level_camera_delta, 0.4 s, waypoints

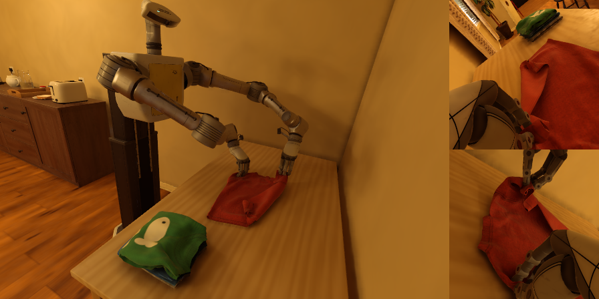R 131 536 955, 2 100 -3, 58 -4 -81, 0, tips 18 48 131, 27 59 136, 6 58 134, -11 54 132. L 318 459 868, 0 100 0, 41 0 91, 0, tips 19 -50 130, 25 -66 136, 6 -64 135, -11 -60 131. Base. Camera 1313, 3 39 92, 100 -8 0

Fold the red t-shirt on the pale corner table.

R500501500500500500500t502522489i495483493m500493497r500500500 L509500494499497500500t501482491i497518493m499509496r500501500 B500500500
